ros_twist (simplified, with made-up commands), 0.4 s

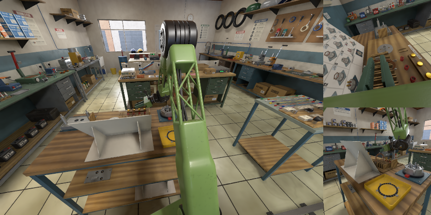R 783 88 165, 21 92 -35, 98 -22 1, 17. Base. Head -22 32. Camera 23 161 623, 78 -31 -54, -37 -93 0

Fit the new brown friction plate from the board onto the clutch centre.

twist: {linear: {x: 0.008, y: 0.055, z: -0.021}, angular: {x: 0.01, y: 0.00, z: 0.00}}
gripper: {position: 0.024}
cmd_vel: {linear: {x: 0.000, y: 0.000}, angular: {z: 0.000}}
head: {pan: 0.00, tilt: 0.00}
